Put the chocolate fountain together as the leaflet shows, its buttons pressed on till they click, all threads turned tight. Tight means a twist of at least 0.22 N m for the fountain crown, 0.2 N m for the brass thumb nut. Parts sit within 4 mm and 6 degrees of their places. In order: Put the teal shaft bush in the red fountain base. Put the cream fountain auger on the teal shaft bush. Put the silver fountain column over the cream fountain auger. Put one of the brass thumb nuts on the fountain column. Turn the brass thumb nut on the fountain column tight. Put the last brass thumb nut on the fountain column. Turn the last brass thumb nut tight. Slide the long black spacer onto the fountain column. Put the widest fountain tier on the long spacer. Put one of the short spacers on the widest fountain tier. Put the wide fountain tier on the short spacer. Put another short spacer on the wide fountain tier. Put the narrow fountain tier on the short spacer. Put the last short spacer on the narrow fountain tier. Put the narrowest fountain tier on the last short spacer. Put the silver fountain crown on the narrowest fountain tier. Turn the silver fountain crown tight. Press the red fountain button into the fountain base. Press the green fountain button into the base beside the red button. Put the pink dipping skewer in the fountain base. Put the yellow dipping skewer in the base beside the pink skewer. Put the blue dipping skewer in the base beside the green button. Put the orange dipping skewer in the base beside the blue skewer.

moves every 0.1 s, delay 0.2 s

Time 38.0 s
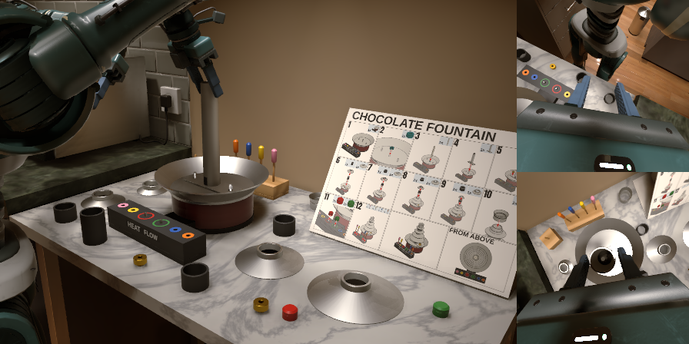C518 R474542522533590528564501423052e484480437 L405547510471571436409500542046e349506568

R494472489501497499500
R495473480501492499500
R499479473501487499500
R502487470501483499500
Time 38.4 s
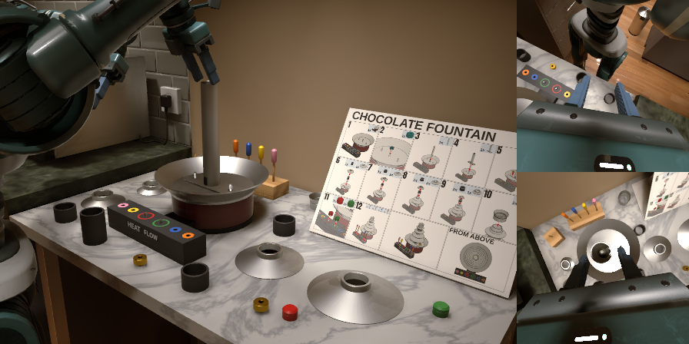C518 R472533518533590530567500425052e483477434 L405547510471571436409500542046e349506568

R504494469501482499500
R505498469501483499500
R507502469501482500500e516510458
R509506469500482500500
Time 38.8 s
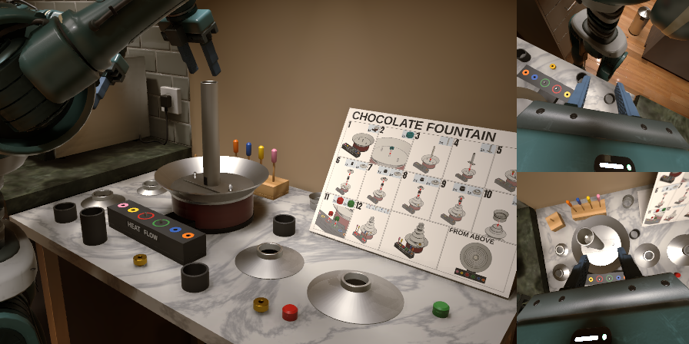C518 R473528503525588540585500447052e492477413 L405547510471571436409500542046e349506567

R510510469500482500500
R511514470500482500500
R513517470500482500500
R513520470499483500500
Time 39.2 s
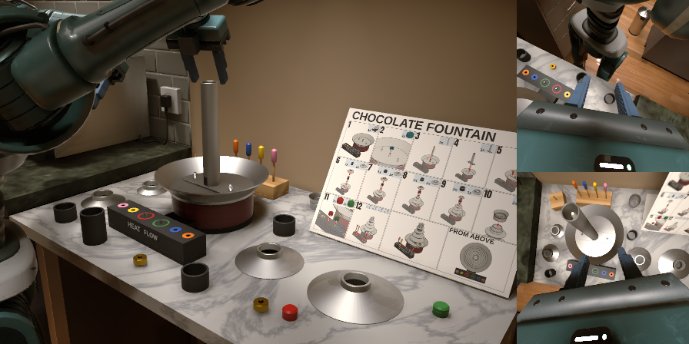C518 R477531491514588546595500469052e497482398 L405547510471571436409500542046e349505568

R514523470499482500500
R514524470500482500500
R514526469500482500500
R514528469500482500500
